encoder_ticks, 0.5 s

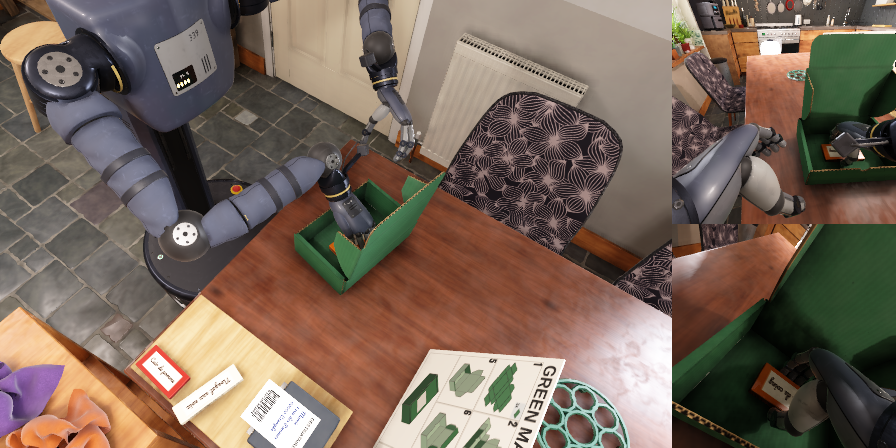R joints 60 10 -79 90 23 -91 84, 554 30 768, 0 0 -100, 99 -17 0, 50, tips 15 17 124, 21 82 126, 4 82 125, -13 81 122, -27 78 109. L joints 90 75 -104 124 60 -34 80, 494 204 888, 2 -57 -82, -100 -7 2, 75, tips 15 -2 124, 21 -92 126, 4 -92 125, -13 -92 122, -27 -93 108. Torso joints 610. Base. Camera 775 -443 1612, -28 47 -84, 81 59 6
2727,2163,1153,3072,2313,1013,3001,50,15,17,124,21,82,126,4,82,125,-13,81,122,-27,78,109,3076,2904,863,3462,2732,1667,2958,75,15,-2,124,21,-92,126,4,-92,125,-13,-92,122,-27,-93,108,610,0,0,2048

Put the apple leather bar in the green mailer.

2727,2163,1153,3072,2313,1013,3001,60,15,10,124,21,84,125,4,85,125,-13,85,122,-28,87,109,3076,2904,863,3462,2732,1667,2958,75,15,-2,124,21,-92,126,4,-92,125,-13,-92,122,-27,-93,108,610,0,0,2048
